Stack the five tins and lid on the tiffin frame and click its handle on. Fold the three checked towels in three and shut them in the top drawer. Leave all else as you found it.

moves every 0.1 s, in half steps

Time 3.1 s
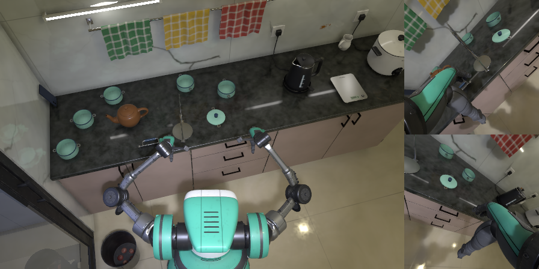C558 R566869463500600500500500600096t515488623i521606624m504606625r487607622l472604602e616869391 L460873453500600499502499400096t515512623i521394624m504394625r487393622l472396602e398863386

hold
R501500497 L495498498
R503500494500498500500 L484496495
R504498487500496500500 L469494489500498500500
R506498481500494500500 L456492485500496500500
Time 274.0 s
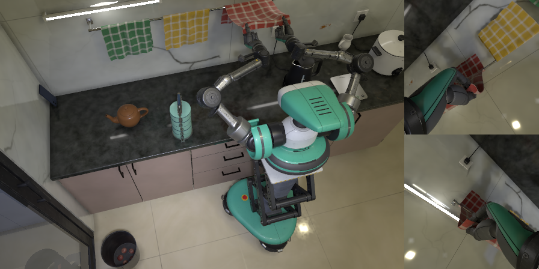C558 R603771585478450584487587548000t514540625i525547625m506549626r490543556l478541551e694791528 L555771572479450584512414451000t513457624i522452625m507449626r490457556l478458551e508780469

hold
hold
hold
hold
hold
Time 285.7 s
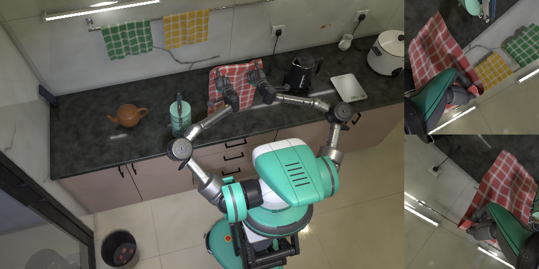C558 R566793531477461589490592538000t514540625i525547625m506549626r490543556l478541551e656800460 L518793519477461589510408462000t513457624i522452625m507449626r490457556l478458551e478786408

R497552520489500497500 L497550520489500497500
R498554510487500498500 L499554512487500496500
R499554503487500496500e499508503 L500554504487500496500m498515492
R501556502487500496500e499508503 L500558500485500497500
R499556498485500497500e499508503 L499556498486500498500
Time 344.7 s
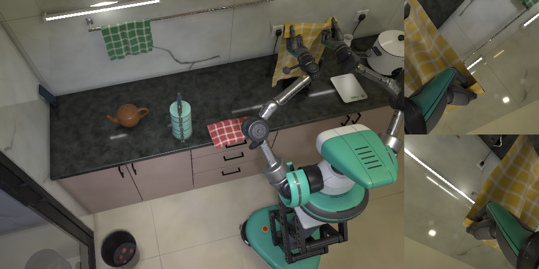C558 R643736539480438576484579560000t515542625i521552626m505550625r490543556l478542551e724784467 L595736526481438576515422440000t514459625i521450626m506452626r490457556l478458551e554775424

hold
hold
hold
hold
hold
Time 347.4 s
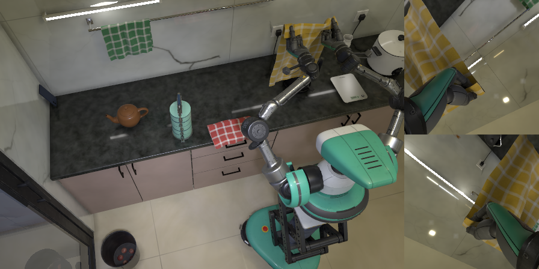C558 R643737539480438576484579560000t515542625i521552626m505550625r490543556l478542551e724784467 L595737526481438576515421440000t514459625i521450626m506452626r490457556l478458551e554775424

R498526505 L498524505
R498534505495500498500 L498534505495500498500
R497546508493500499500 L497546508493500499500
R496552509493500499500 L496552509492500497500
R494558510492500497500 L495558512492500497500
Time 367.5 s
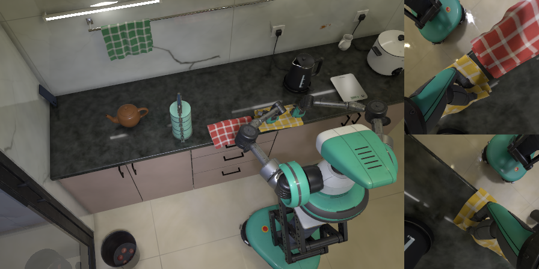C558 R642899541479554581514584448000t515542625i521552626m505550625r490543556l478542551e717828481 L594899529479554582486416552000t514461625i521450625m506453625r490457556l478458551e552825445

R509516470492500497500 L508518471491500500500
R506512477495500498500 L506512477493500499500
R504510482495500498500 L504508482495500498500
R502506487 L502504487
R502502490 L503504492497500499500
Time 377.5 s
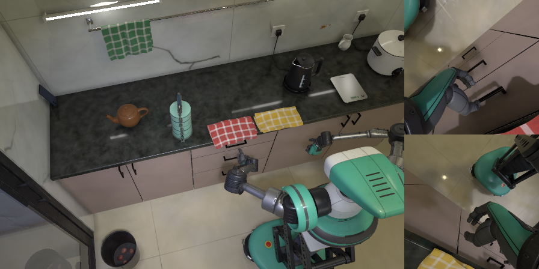C558 R658906482480562576515579440023t515528625i523565625m506566625r490540566l479539560e737829448 L558943485475524594494403523039t515480624i523426625m507426625r490459566l479461559e539848399

L497500508
L495500521
L491500534
L490500541
L488500542e524494528
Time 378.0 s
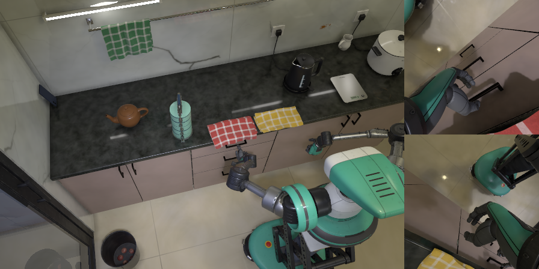C558 R658906482480562576515579440023t515528625i523565625m506566625r490540566l479539560e737829448 L556944493475524594494403523039t515480624i523426625m507426625r490459566l479461559e542848402

L489500540499502498500e523494526
L492498531
L496500518
hold
hold
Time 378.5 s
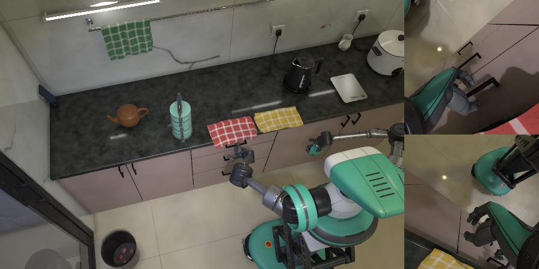C558 R658906482480562576515579440023t515528625i523565625m506566625r490540566l479539560e737829448 L554944498476524594494403524039t515480624i523426625m507426625r490459566l479461559e546848406

hold
hold
hold
L498500501
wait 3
Lt500495500i500504500m500505500
hold
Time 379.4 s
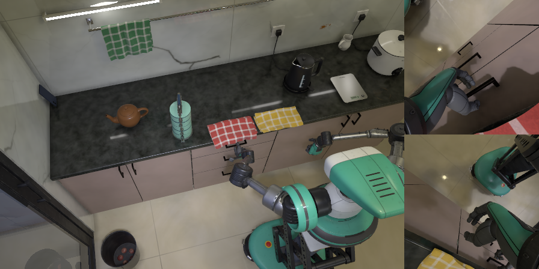C558 R658906482480562576515579440023t515528625i523565625m506566625r490540566l479539560e737829448 L554944499476524594494403524035t515478624i523428625m507428625r490459566l479461559e546848406

Lt500495500i500504500m500505500
Lt500496500i500504500m500505500
Lt500497500m500505500
Lt500497500i500503500m500505500
Lt500496500i500503500m500505500
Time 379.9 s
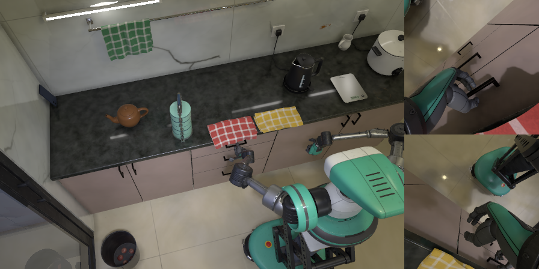C558 R658906482480562576515579440023t515528625i523565625m506566625r490540566l479539560e737829448 L554944499476524594494403524022t515472624i523434625m507436625r490459566l479461559e546848406

Li500503500m500505500
Lt500496500i500503500m500505500
Lt500496500i500504500m499500500
Lt500496500
Lt500496500i500504500
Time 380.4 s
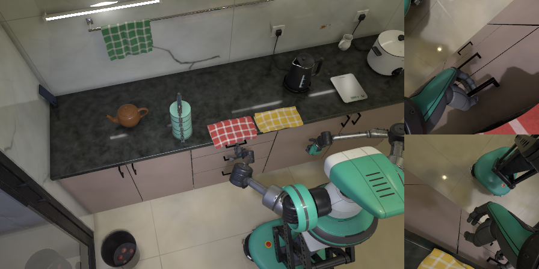C558 R658906482480562576515579440023t515528625i523565625m506566625r490540566l479539560e737829448 L554944499476524594494403524013t515466624i523439625m506438625r490459566l479461559e546848406

Lt500496500i500504500
Lt500496500i500499500m501500500
Lt500496500
Lt500496500
Lt500495498i500503499m500504499
Lt502479491i498512496m499511495r500500498l500500498
Lt504466481i497519493m498518491r500500497
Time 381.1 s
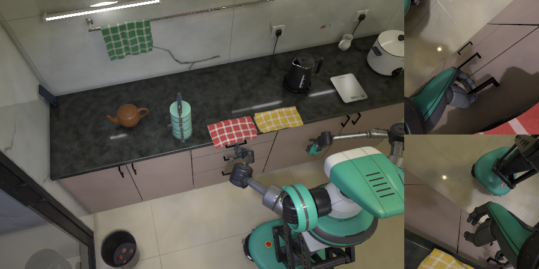C558 R658906482480562576515579440023t515528625i523565625m506566625r490540566l479539560e737829448 L554944499476524594494403523005t515460624i523440625m506440625r490459565l479461558e546848406

L501500497t506463478i497520492m498520489r500500497l501500497
Lt506464478r500500497
Lr500500497l501499498
Lr500500497l500500498
Lr500500497l500500498
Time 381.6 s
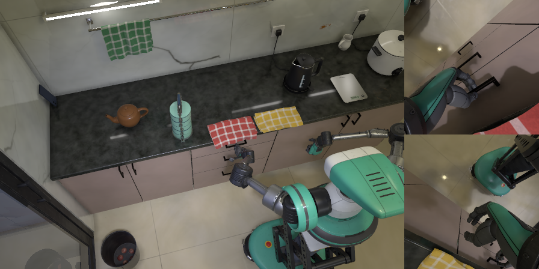C558 R658906482480562576515579440023t515528625i523565625m506566625r490540566l479539560e737829448 L554944499477524594494403523004t517459623i525440625m510440625r490459560l479460555e546848406

hold
L499500494r500499497l500499498
L499500489
L502500483
L502500474r499499499l500499499
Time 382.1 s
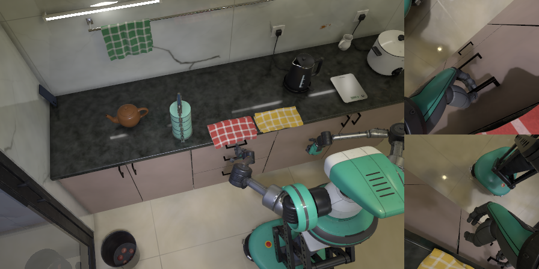C558 R658907482480562576515579440023t515528625i523565625m506566625r490540566l479539560e737829448 L555944497477524594494403523004t517459623i525440625m510440625r490459557l479459552e545848406

L505500466
L507500458
L509500452
L510500450
L510500450
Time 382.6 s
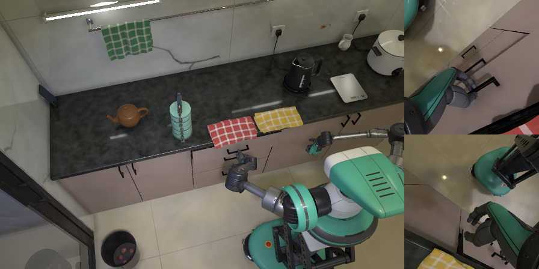C558 R658907482480562576515579440023t515528625i523565625m506566625r490540566l479539560e737829448 L557944487477524594494403523004t517459623i525440625m510440625r490458557l478459552e540848400

L510502450
L510502450
L510502450
L510502450
L510502450t505465479m495520489r500499499l500499499
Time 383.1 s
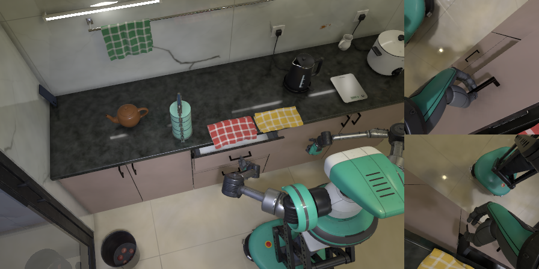C558 R658906482480562576515579440023t515528625i523565625m506566625r490540566l479539560e737829448 L560944475477524594494403523004t517459623i525440625m510440625r490458557l478459552e536848394

L512502449
L512502449
L514502450
L514502450m501519490e489500483
L514502450
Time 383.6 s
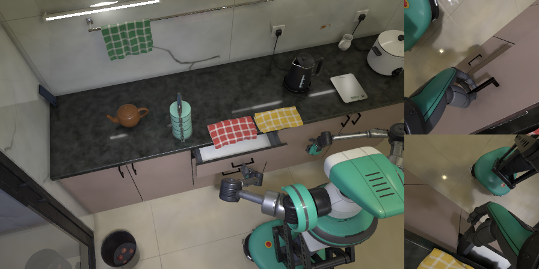C558 R657907482480562576515579440023t515528625i523565625m506566625r490540566l479539560e737829448 L563944463476524594494403523004t515460623i524441625m501441625r490457556l478458551e532848388

L514502450
L516500449
L516500449
L515502451
L514502457
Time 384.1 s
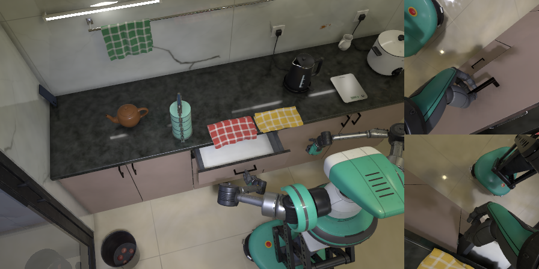C558 R657906482480562576515579440023t515528625i523565625m506566625r490540566l479539560e737829448 L566944451476524594494403523004t515460623i524441625m500441625r490457556l478458551e530849382

L512502462
L511500469t505464479i496519491
L510500477
L509502482
L507502487
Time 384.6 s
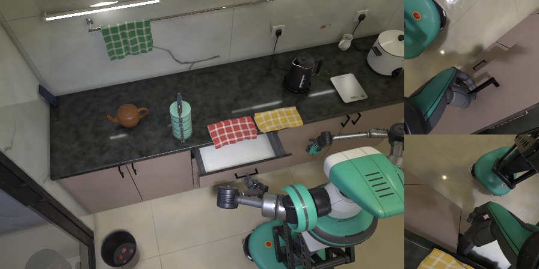C558 R657906482480562576515579440023t515528625i523565625m506566625r490540566l479539560e737829448 L567944446476524594494403523004t515460623i524441625m500441625r490457556l478458551e529849379

Lt505464479m505519489
hold
hold
L504500495
L506500490
L506502486
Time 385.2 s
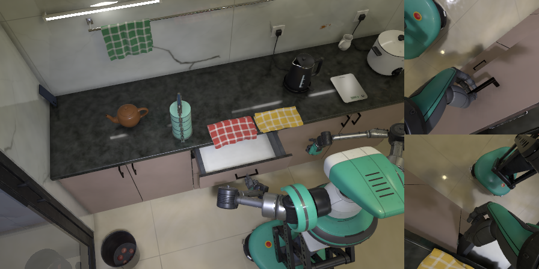C558 R657906482480562576515579440023t515528625i523565625m506566625r490540566l479539560e737829448 L568944445476524594494403523004t515460623i524441625m502441625r490457556l478458551e529849379

L507502483
L507500483t503464479i496520491
L507500483
L508502485
L508502485
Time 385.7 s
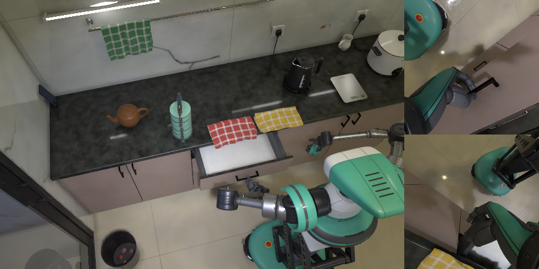C558 R657906482480562576515579440023t515528625i523565625m506566625r490540566l479539560e737829448 L568944442476524594494403523004t514460623i521441625m502441625r490457556l478458551e529850377

L510502484
L510500484
L510500484
L510502484
L510502484t503465480m503520488
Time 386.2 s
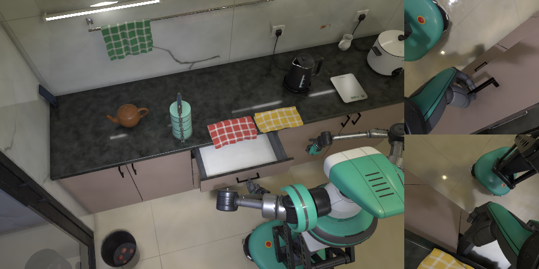C558 R657906482480562576515579440023t515528625i523565625m506566625r490540566l479539560e737829448 L569944439476524594494403523004t514460623i521441625m502441625r490457556l478458551e528850376

L510500484
L508502485
L508502485m500518490
L508502485
L509500482
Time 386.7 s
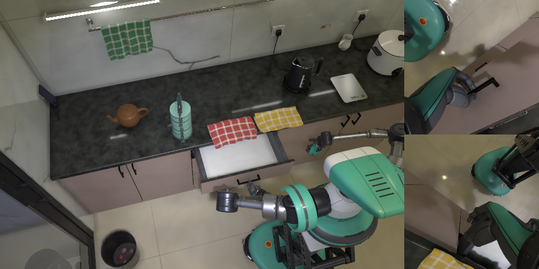C558 R657906482480562576515579440023t515528625i523565625m506566625r490540566l479539560e737829448 L570944436476524594494403523004t514460623i521441625m503441625r490457556l478458551e528850375

L509500482m502520489
L510502484
L508502485e501506488
L508502485t502465480m499517491e500506487
L507500483
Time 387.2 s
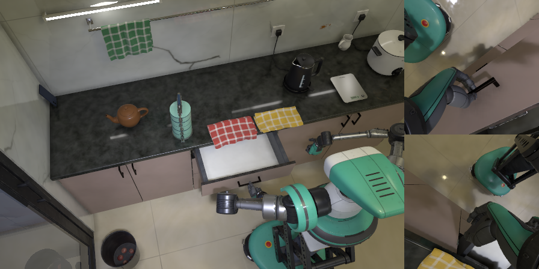C558 R658906482480562576515579440023t515528625i523565625m506566625r490540566l479539560e737829448 L571944433476524594494403523004t515460623i521441625m509441625r490457556l478458551e528851372

L508500485m497515492
L508500485
L508502485
L509502482
L509502482m497517491
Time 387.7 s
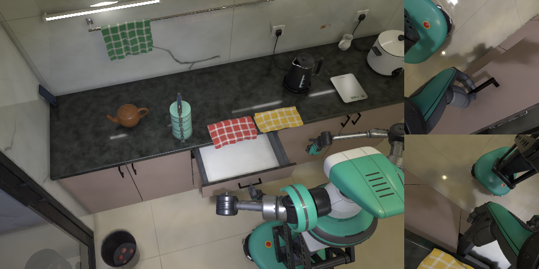C558 R657906482480562576515579440023t515528625i523565625m506566625r490540566l479539560e737829448 L571944430476524594494403523004t514460623i521441625m508441625r490457556l478458551e528851371

L510502484
L510502484
L511502486m501519489
L512502485
L512500485
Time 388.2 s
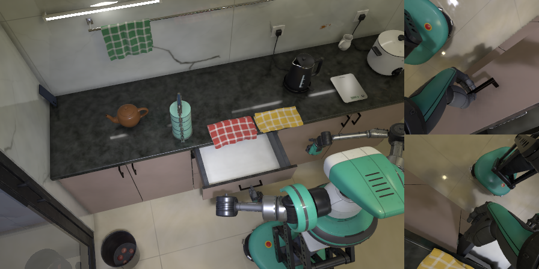C558 R657906482480562576515579440023t515528625i523565625m506566625r490540566l479539560e737829448 L572944427476524594494403523004t513460623i521441625m502441625r490457556l478458551e527851370

L512500485
L512500485
L512500485
L512500485
L512500485
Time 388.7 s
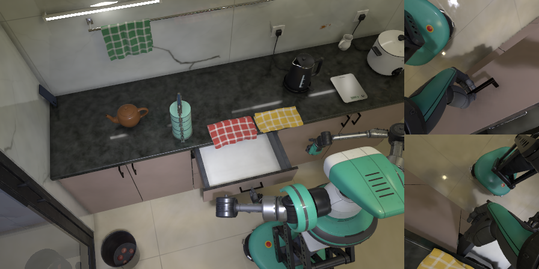C558 R657906482480562576515579440023t515528625i523565625m506566625r490540566l479539560e737829448 L572944424476524594494403523004t513460623i521441625m502441625r490457556l478458551e527852368

L512500485
L512500485
L512500485m503520488
L512500485
L512500485
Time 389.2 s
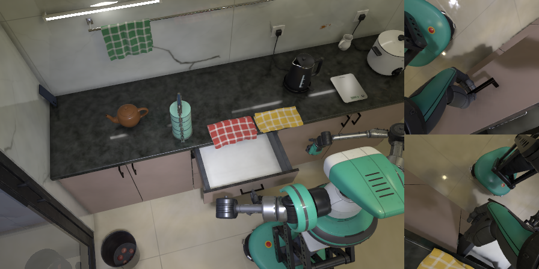C558 R657906482480562576515579440023t515528625i523565625m506566625r490540566l479539560e737829448 L573944421476524594494403523004t513460623i521441625m503441625r490457556l478458551e527852367

L512500485m502519489
L512500485
L512500485
L512500485
L512500485e502506490
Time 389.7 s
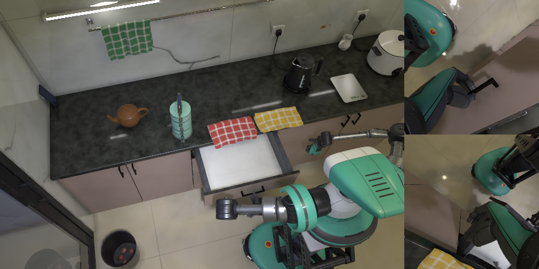C558 R657906482480562576515579440023t515528625i523565625m506566625r490540566l479539560e737829448 L574944417476524594494403523004t513460623i521441625m503441625r490457556l478458551e527852366

L511500487e502508487
L511500487e503506489
L512500485
L512500485
L512500485
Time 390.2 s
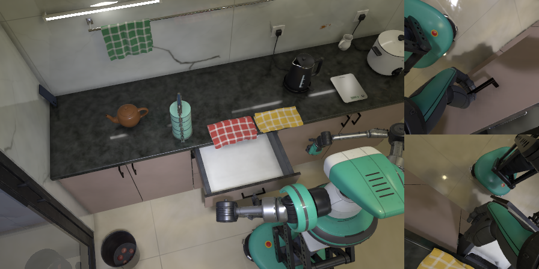C558 R657906482480562576515579440023t515528625i523565625m506566625r490540566l479539560e737829448 L575944415476524594494403523004t513460623i521441625m503441625r490457556l478458551e527853363

L512500485
L512500485
L512500485
L512500485
L512500485
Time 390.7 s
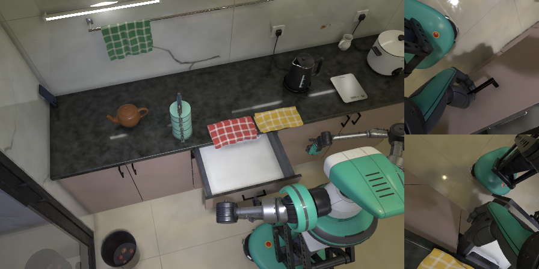C558 R657906482480562576515579440023t515528625i523565625m506566625r490540566l479539560e737829448 L575944411476524594494403523004t513460623i521441625m503441625r490457556l478458551e527853362

L512500485
L512500485
L512500485
L512500485t503465480i499520490
L512500485
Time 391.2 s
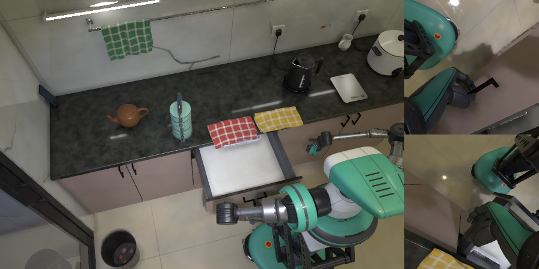C558 R657906482480562576515579440023t515528625i523565625m506566625r490540566l479539560e737829448 L576944408476524594494403523004t513460623i521441625m503441625r490457556l478458551e528854361

L511500487
L511500490
L510500493
hold
hold
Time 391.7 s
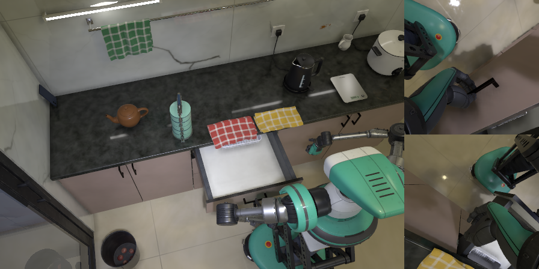C558 R657906482480562576515579440023t515528625i523565625m506566625r490540566l479539560e737829448 L577944407476524594494403523004t513460623i522442624m503441625r490457556l478458551e528854361

hold
L509500495
L511500490
L511500486
L511500483
L511500483
L510500484
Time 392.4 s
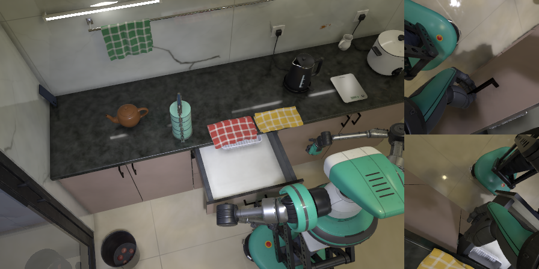C558 R657906482480562576515579440023t515528625i523565625m506566625r490540566l479539560e737829448 L577944404476524594494403523004t513460623i522442624m503442625r490457556l478458551e528854360

L511500486
L511500486
L511500486e502506487
L510500484e502506486
L510500484e503506489
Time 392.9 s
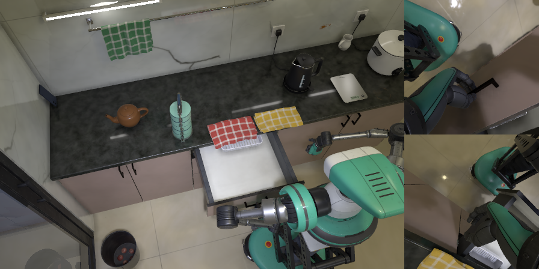C558 R657906482480562576515579440023t515528625i523565625m506566625r490540566l479539560e737829448 L578944401476524594494403523004t513460623i522442624m503442624r490457556l478458551e528855358

L508500485
L509500486
L508500485
L509500486
L507500492
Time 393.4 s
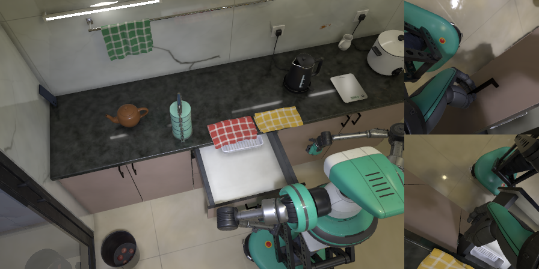C558 R657906482480562576515579440023t515528625i523565625m506566625r490540566l479539560e737829448 L579944398476524594494403523004t513460623i522442624m503442624r490457556l478458551e528855356

hold
hold
L500500500500500500500
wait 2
Lt503465481i498521490m502519489
L500500500
Lm501518490
